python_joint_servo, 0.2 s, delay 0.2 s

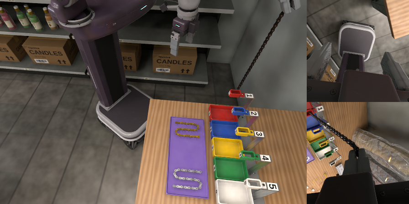R joints -16 28 12 57 0 45 -108, 653 -20 1261, 59 17 -79, 64 50 58, 5. L joints -26 22 22 107 0 29 26, 382 36 995, 0 0 -100, 0 -100 0, 94. Torso joints 778. Camera 683 -502 1450, -37 45 -81, 77 64 0
right.servo_j([-0.280, 0.496, 0.208, 1.000, -0.004, 0.777, -1.877])
right.gripper.move(0.005)
left.servo_j([-0.446, 0.379, 0.392, 1.867, -0.002, 0.505, 0.447])
left.gripper.move(0.094)
torso.move(0.778)

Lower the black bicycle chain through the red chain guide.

right.servo_j([-0.280, 0.479, 0.233, 1.034, -0.003, 0.735, -1.878])
right.gripper.move(0.000)
